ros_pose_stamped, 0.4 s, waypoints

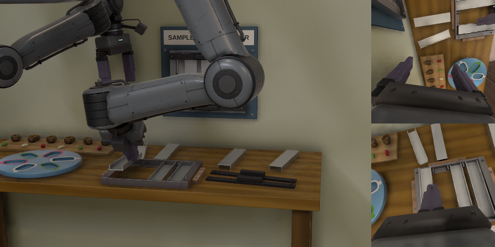R 270 -116 51, 65 0 -76, 0 -100 1, 0. L 463 -22 200, -1 -11 -99, -95 31 -3, 94. Camera -1105 -565 460, 95 22 -23, 22 -98 -2
right_pose: {position: {x: 0.2703, y: -0.1158, z: 0.0514}, orientation: {x: 0.938, y: 0.003, z: 0.346, w: 0.003}}
right_gripper: {position: 0.0004}
left_pose: {position: {x: 0.4630, y: -0.0219, z: 0.1998}, orientation: {x: 0.584, y: -0.810, z: 0.042, w: 0.035}}
left_gripper: {position: 0.0940}

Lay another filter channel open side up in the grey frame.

right_pose: {position: {x: 0.2719, y: -0.1155, z: 0.0409}, orientation: {x: 0.938, y: -0.003, z: 0.346, w: 0.000}}
right_gripper: {position: 0.0000}
left_pose: {position: {x: 0.4629, y: -0.0217, z: 0.1997}, orientation: {x: 0.584, y: -0.810, z: 0.042, w: 0.034}}
